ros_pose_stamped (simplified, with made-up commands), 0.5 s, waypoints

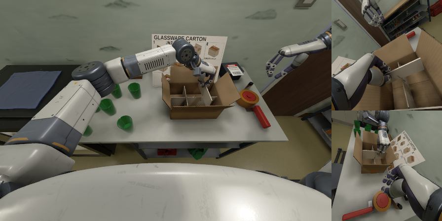R 498 -458 247, -21 12 -97, 51 86 0, 10, tips 15 34 124, 21 59 125, 4 59 125, -12 60 122, -28 62 109. L 531 -198 156, -1 -16 -99, -22 96 -16, 0, tips 15 -39 124, 24 -51 125, 6 -53 124, -10 -43 56, -22 -42 51. Base. Head 0 57. Camera 120 0 556, 54 0 -84, 0 -100 0
right_pose: {position: {x: 0.4980, y: -0.4577, z: 0.2473}, orientation: {x: -0.264, y: -0.957, z: -0.033, w: 0.117}}
right_gripper: {position: 0.0100}
right_thumb: {thumb_x: 0.0149, thumb_y: 0.0341, thumb_z: 0.1244}
right_index: {index_x: 0.0214, index_y: 0.0590, index_z: 0.1254}
right_middle: {middle_x: 0.0040, middle_y: 0.0594, middle_z: 0.1248}
right_ring: {ring_x: -0.0125, ring_y: 0.0598, ring_z: 0.1218}
right_little: {little_x: -0.0278, little_y: 0.0621, little_z: 0.1092}
left_pose: {position: {x: 0.5313, y: -0.1978, z: 0.1556}, orientation: {x: 0.110, y: -0.990, z: 0.082, w: 0.013}}
left_gripper: {position: 0.0000}
left_thumb: {thumb_x: 0.0145, thumb_y: -0.0386, thumb_z: 0.1242}
left_index: {index_x: 0.0244, index_y: -0.0506, index_z: 0.1255}
left_middle: {middle_x: 0.0056, middle_y: -0.0534, middle_z: 0.1242}
left_ring: {ring_x: -0.0098, ring_y: -0.0431, ring_z: 0.0560}
left_little: {little_x: -0.0216, little_y: -0.0416, little_z: 0.0508}
base: {forward: 0.0000, left: 0.0000, turn_left: 0.000}
head: {pan: 0.000, tilt: 1.000}

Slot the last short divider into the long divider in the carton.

right_gripper: {position: 0.0101}
right_thumb: {thumb_x: 0.0151, thumb_y: 0.0338, thumb_z: 0.1240}
right_index: {index_x: 0.0214, index_y: 0.0592, index_z: 0.1255}
right_middle: {middle_x: 0.0040, middle_y: 0.0595, middle_z: 0.1249}
right_ring: {ring_x: -0.0125, ring_y: 0.0597, ring_z: 0.1219}
right_little: {little_x: -0.0277, little_y: 0.0621, little_z: 0.1092}
left_pose: {position: {x: 0.5310, y: -0.1998, z: 0.1431}, orientation: {x: 0.059, y: -0.995, z: 0.081, w: 0.021}}
left_gripper: {position: 0.0001}
left_thumb: {thumb_x: 0.0171, thumb_y: -0.0519, thumb_z: 0.1198}
left_index: {index_x: 0.0214, index_y: -0.0437, index_z: 0.1228}
left_middle: {middle_x: 0.0054, middle_y: -0.0495, middle_z: 0.1223}
left_ring: {ring_x: -0.0099, ring_y: -0.0434, ring_z: 0.0560}
left_little: {little_x: -0.0209, little_y: -0.0408, little_z: 0.0515}
base: {forward: 0.0000, left: -0.0001, turn_left: 0.000}
head: {pan: 0.001, tilt: 1.000}
